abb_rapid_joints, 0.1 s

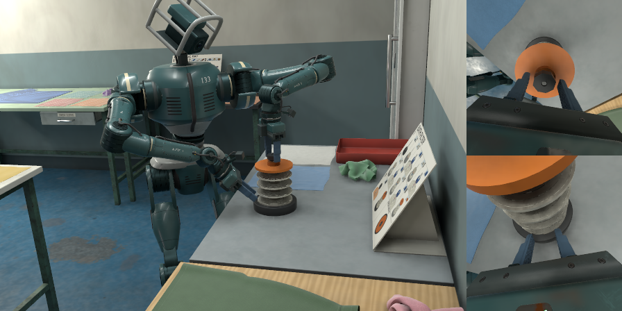R joints 80 14 -112 104 46 -29 37, 374 138 54, 15 69 -71, 98 -22 0, 42. L joints 110 54 -109 120 99 -82 158, 391 211 188, 0 0 -100, 100 8 0, 56. Torso joints 378. Base. Camera 1885 -316 712, -92 24 -31, 27 96 -6
T_ROB_R: MoveAbsJ [79.6,13.8,-111.7,104.2,46.4,-28.8,36.8], vmax, fine, tool0;
T_ROB_R: g_MoveTo 42.2;
T_ROB_L: MoveAbsJ [110.1,54.0,-109.1,119.6,99.0,-81.8,157.8], vmax, fine, tool0;
T_ROB_L: g_MoveTo 56.3;
Set_torso [378.1];
Set_base [0.0,0.0,0.0];

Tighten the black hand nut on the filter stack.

T_ROB_R: MoveAbsJ [79.6,13.7,-111.7,104.0,46.4,-28.7,36.8], vmax, fine, tool0;
T_ROB_L: MoveAbsJ [110.0,54.0,-109.1,119.5,99.0,-81.8,157.5], vmax, fine, tool0;
